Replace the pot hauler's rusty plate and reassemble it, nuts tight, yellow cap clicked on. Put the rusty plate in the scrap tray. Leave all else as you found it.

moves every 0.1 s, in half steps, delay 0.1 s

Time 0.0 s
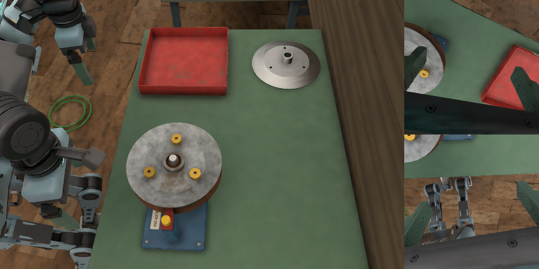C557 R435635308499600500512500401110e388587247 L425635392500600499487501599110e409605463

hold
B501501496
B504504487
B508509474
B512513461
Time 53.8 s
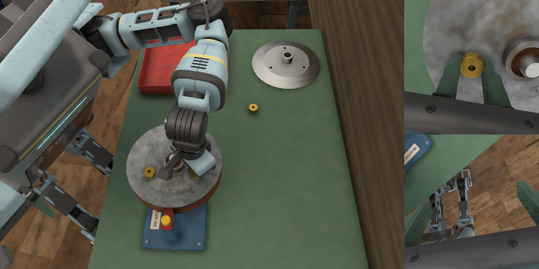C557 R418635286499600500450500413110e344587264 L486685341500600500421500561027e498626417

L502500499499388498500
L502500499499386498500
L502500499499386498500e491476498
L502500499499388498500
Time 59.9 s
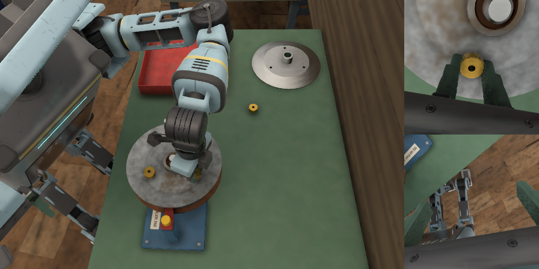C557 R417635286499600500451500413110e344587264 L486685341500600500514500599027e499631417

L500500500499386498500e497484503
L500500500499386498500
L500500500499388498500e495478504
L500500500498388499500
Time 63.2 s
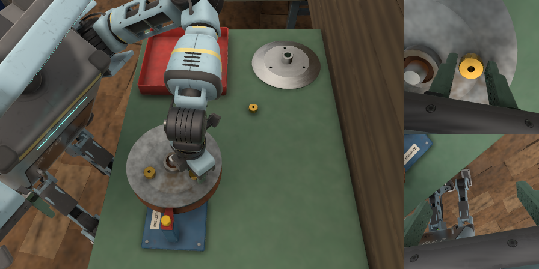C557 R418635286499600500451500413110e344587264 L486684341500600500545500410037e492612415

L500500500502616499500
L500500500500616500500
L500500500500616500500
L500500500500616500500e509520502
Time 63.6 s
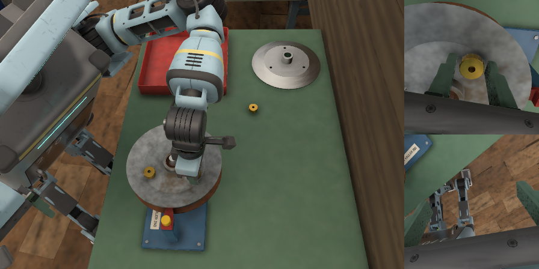C557 R418635286499600500450500413110e344587264 L486684341501600500461500408037e495618417

L499500498502616501500
L499500498502616501500
L500502500500618500500
L500500500500618500500e506516507
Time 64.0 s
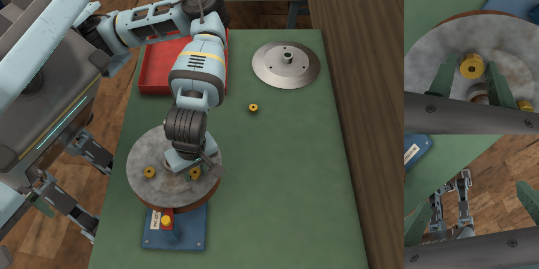C557 R417636286499600500450500413110e344587264 L486684341501600500404500472037e496623417

L500500500500616500500
L498500501501616502500
L500500500501616502500e505514503
L500500500500616500500
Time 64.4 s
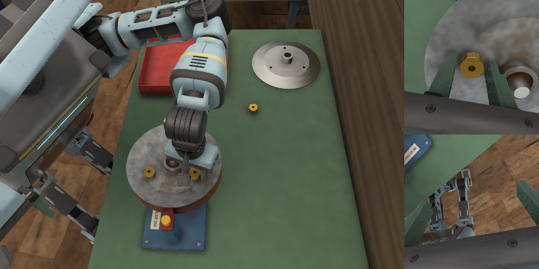C557 R418635286499600500451500413110e344587264 L486684341500600499417500555037e498626417

L499500498500616500500
L500500500502616499500
L500500500502590499463
L500500500500544500500
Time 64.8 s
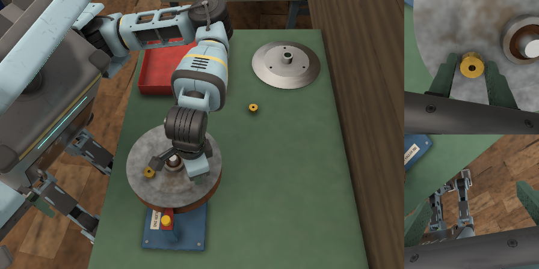C557 R418635286499600500450500413110e344587264 L486684341500600500481500598029e498630417

L500502500500512500500
hold
L500500500500474500500e498492501
L500500500500426500500
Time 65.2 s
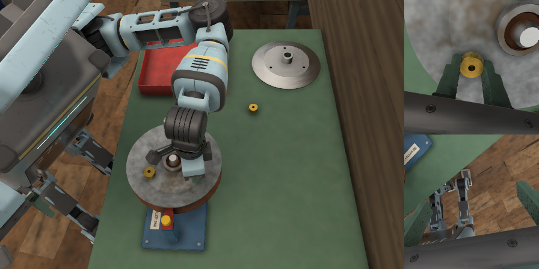C557 R417636286499600500450500413110e344587264 L486684341500600500479500598027e498630417

L500500500500394500500e496484501
L500500500498386499500
L500500500498384499500e494478502
L502500499499382498500
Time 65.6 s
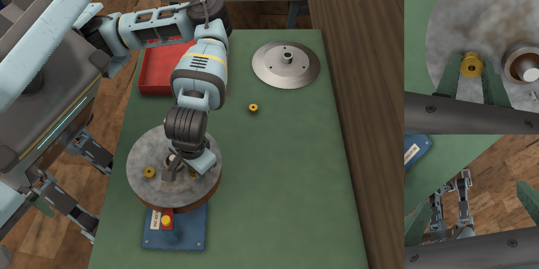C557 R418635286499600500451500413110e344587264 L486684341500600500414500551027e497626417

L502500499499384498500
L502498499498384499500e493480498
L502498499499384498500
L502498499499384498500
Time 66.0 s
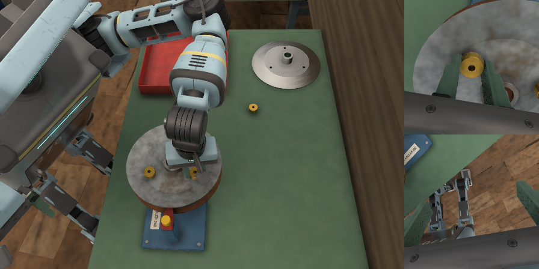C557 R417635286499600500450500413110e344587264 L485684341499600500405500467027e496622417

L502498499499382496500e489472499
L502498499499382496500
L502498501499384498500
L504498501501384498500e488474495
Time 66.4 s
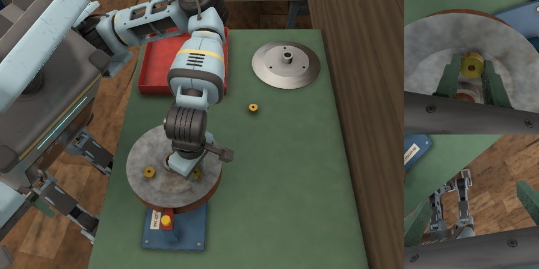C557 R417635286499600500450500413110e344587264 L485684341500600499464499407027e494617417

L504498501501384498500
L504496501501382498500
L504496501501382498500e484468494
L504496501501384498500
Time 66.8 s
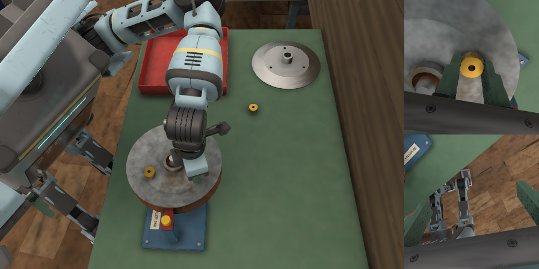C557 R417635286499600500451500413110e344587264 L485684341500600500549500413027e492612416

L502498501501410498500
L503500503499456498500
hold
hold
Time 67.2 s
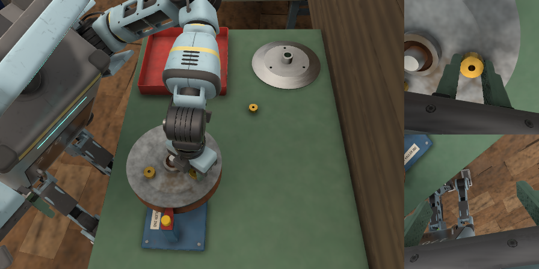C557 R417635286499600500450500413110e344587264 L485684341500600499580499440027e490609415

L502486501502500499500
L507472508502504499500
L519466538502528499500
L534470573500554500500e520520584
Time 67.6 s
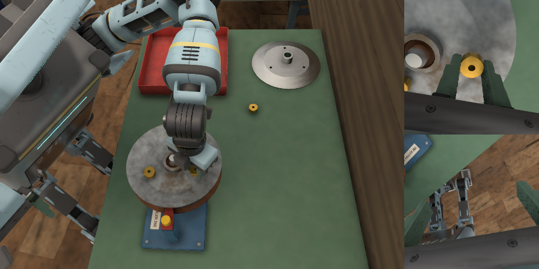C557 R417636286499600500451500413110e344587264 L488678346501600500571500430027e490608419

L543478598500564500500e523534608
L548490609500566500500e514536613
L549496611502566501500e503534612
L546498609502564501500e498546609
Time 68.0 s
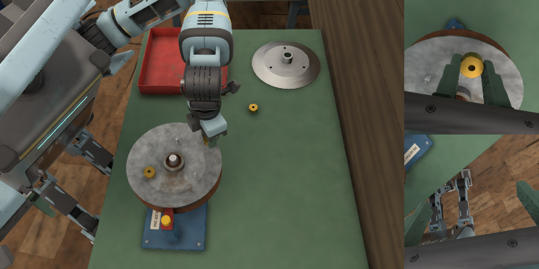C557 R418635286499600500451500413110e344587264 L497676367500600500535499406027e493615443

L548504609502566499500e494558608
L551512610500570500500e484556603
L548524609500574500500
L545538604502578499500
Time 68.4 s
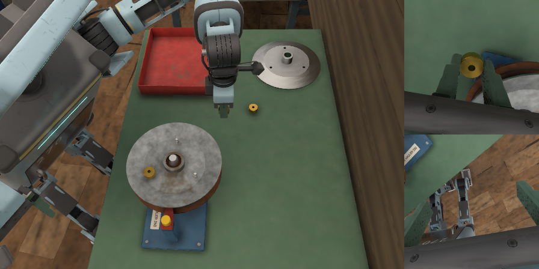C557 R418636286499600500450500413110e344587264 L508679391501600499484499401027e490627466

L541560592502584499500
L535580577502588499500
L526596559500586500500e479542542
L519604542500580500500e486530525
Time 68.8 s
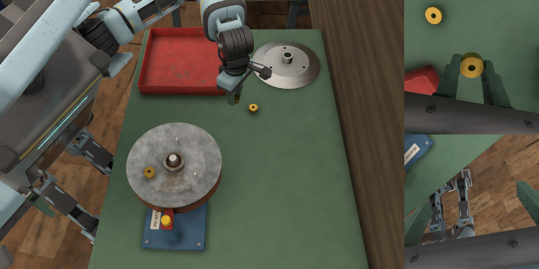C557 R418635286499600500451500413110e344587264 L515696408500600499429500430027e484638479

L511598524500566500500e496526509
L503586510500550500500
L501568502500528500500
L500550500
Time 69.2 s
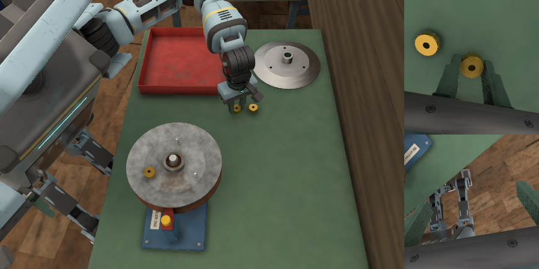C557 R418635286499600500450500413110e344587264 L517715412500600500408500461027e484644479

L498526501
L498508501
hold
hold
L498504501500500500516
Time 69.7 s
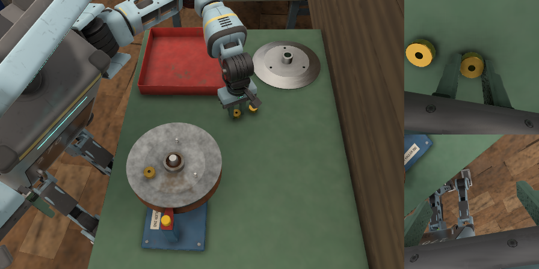C557 R417635286499600500451500413110e344587264 L517718412501600499408501462027e485644479

hold
L500502500
hold
L500490500
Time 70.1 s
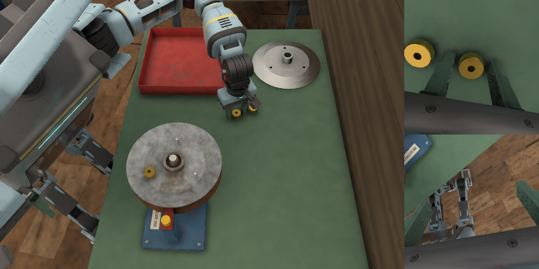C557 R418635286499600500451500413110e344587264 L517718412501600500408501462043e485645479

L500476500
L499452498500518500500
L498422494500554500500
L492404488500584500500
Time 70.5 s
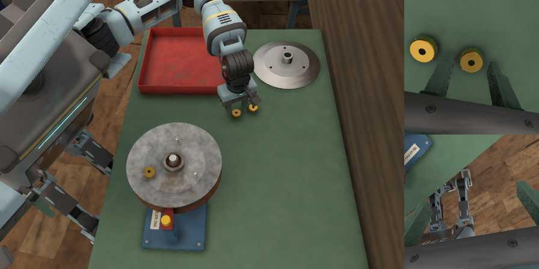C557 R418635286499600500450500413110e344587264 L516711411501600499404501472043e483643480

L484400480502598501500e502468493
L475408472502604501500e508466483
L468418461501608502500e510466478
L457432452501608502500e514468471
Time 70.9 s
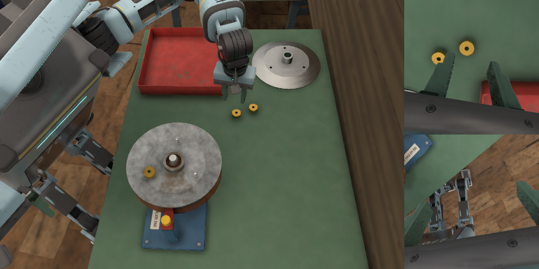C557 R417636286499600500450500413110e344587264 L512690407500600500410501544043e485636478

L450440444500606500500e519466459
L444454435502606499500e523468452
L437464427501606502500e526470440
L429476421501606502500e528474431
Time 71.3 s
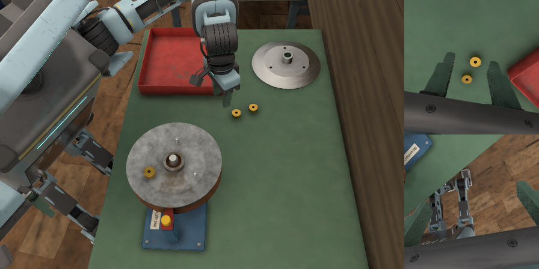C557 R417635286499600500451500413110e344587264 L501678393501600500470500595043e489629467

L425484416500604500500e527472421
L422492412500600500500e526474411
L420498411501598502500e523478402
L420502411501596502500e519486394
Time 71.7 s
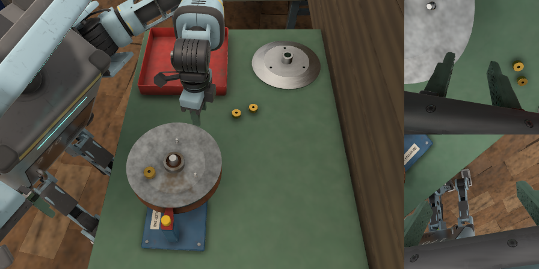C557 R417635286499600500450500413110e344587264 L485675375501600500545499589043e495623448

L422504410501596502500e514490390
L422506412501598502500e506496386
L420508411498600501500e499504384
L426514419498598501500e493512392
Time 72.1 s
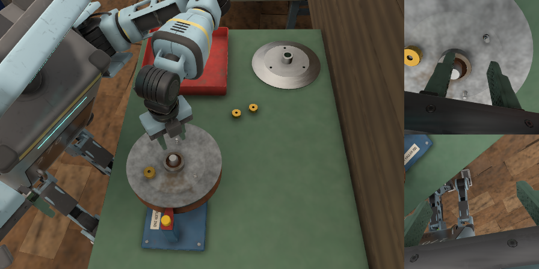C557 R418636286499600500451500413110e344587264 L467676355500600501594499535043e497622422

L441520434500590500500e492520409
L462532455500564500500e494524435
L482546480501530502500e499524469
L497542497e505520494
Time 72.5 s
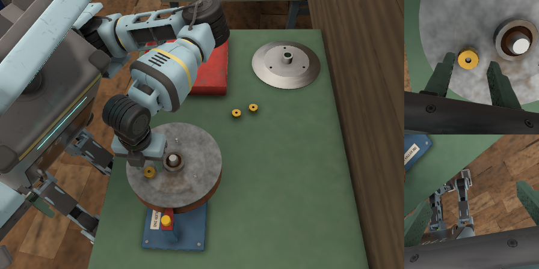C557 R417636286499600500451500413110e344587264 L456683342501600501598500479043e496627408

L501520502498500501500e505514503
Le503506503
L501500502
hold
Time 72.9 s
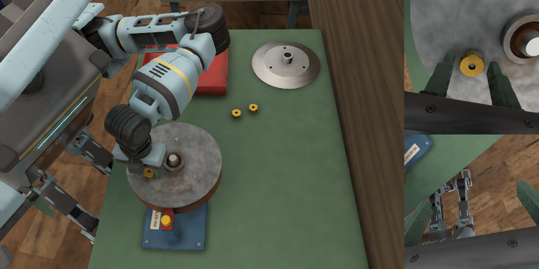C557 R417635286499600500451500413110e344587264 L456685343500600500598500479043e496628408

hold
L501502502
L501502504500500500460
L501502502500500500460
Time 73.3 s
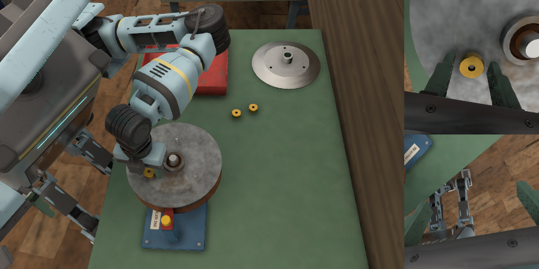C557 R417635286499600500450500413110e344587264 L456686343500600500598500479043e496629408

L500500500500500500460
L502500499500500500471
hold
hold
L502500499500474500500
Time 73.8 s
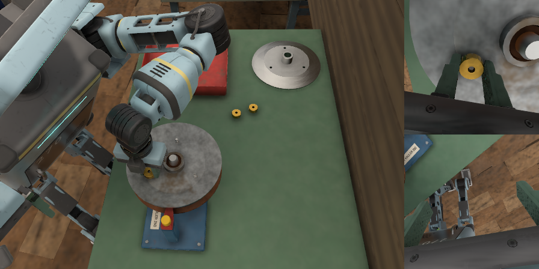C557 R417635286499600500450500413110e344587264 L456686343500600500598500479029e497629408

L502500499500430500500e497484503
L502500499500398500500
L502500499500386500500e492474502
L502500499499384498500
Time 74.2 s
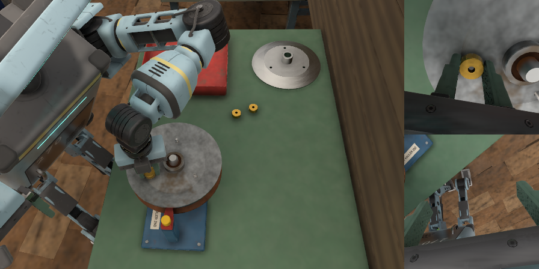C557 R417635286499600500450500413110e344587264 L456686343500600500591500542029e495625409

L502500499499386498500
L502500499499386498500e492474502
L504500501499386498500
L504500501499386498500e488470501
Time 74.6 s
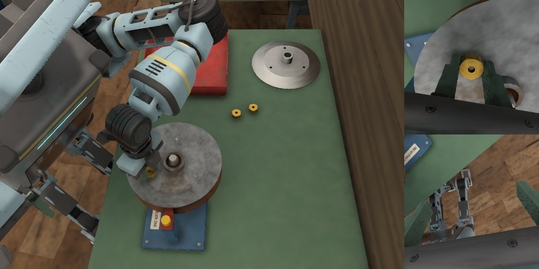C557 R417635286499600500451500413110e344587264 L456686343500600500529500596029e494620409

L504500501499384498500
L504500501499384498500e486466502
L504500501499386498500
L505500503499386498500
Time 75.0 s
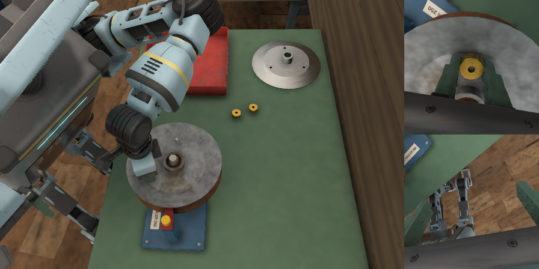C557 R417635286499600500451500413110e344587264 L456686343500600500447500585029e491614409

L505500503499386498500e482464501
L505500503501386498500
L505500503501384498500
L506500505501384498500e477462498
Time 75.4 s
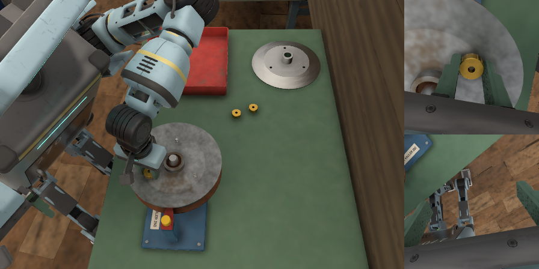C557 R417635286499600500450500413110e344587264 L456686343500600499401500517029e488607409

L506500505501386498500
L506500505501386498500e470460496
L504500505501386498500
L504500505501384498500
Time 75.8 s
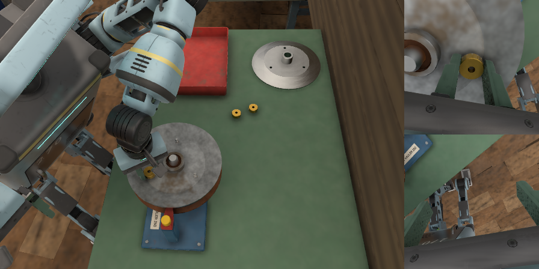C557 R417636286499600500450500413110e344587264 L456686342500600499422499438029e482599408

L504500505501384498500e460456491
L506500505501386498500
L506500505501386498500
L506500505501386498500e466472491
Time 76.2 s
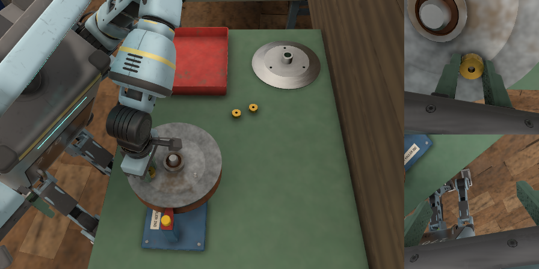C557 R417635286499600500450500413110e344587264 L456686343500600499495499400029e474591406

L506500505501386498500e482486495
L505500503502410499500e495494497
L505500503502454499500
hold
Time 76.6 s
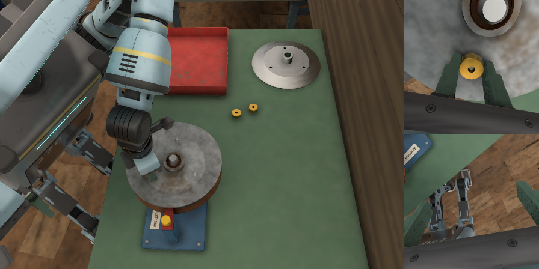C557 R417635286499600500451500413110e344587264 L456685343500600499553499415029e472589406

hold
hold
L505500503502500499510
L505500503502500499508
hold
